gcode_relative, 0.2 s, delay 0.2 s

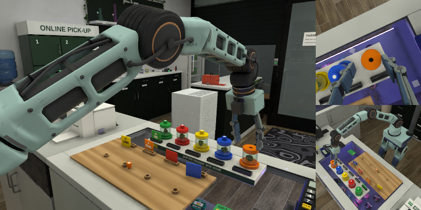R 757 -122 119, 29 -5 -96, -16 -99 1, 66. Base. Camera 53 -353 420, 72 65 -25, 67 -74 -1

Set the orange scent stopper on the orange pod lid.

G91 G1 X-32.1 Y36.4 Z-2.9 A0.1 B0.2 C3.4 S32.9
